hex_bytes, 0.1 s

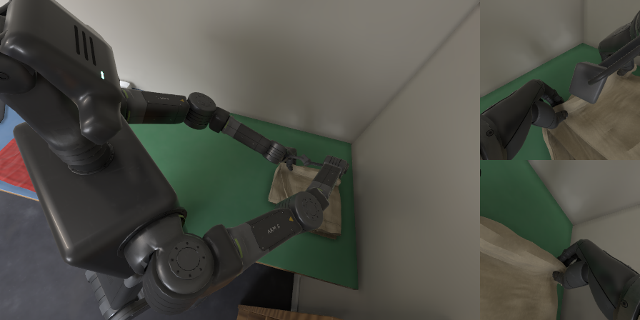R 501 821 463, 33 93 -19, 45 2 89, 4, tips 16 37 124, 22 57 126, 4 57 126, -13 52 122, -28 80 109. L 319 820 505, 33 93 -19, -45 -2 -89, 4, tips 17 -38 124, 21 -58 126, 4 -56 126, -13 -51 123, -28 -51 109. Base. Camera 885, 9 84 54, 99 -11 0

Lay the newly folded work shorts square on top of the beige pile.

8048187F17E1807809FFF7F377382680A85B81A80084080D7FF8368008007DE7F380A7F37FE808808803FFF7F68A783380778C81B8027BF80F8027B38008007CD800800800800
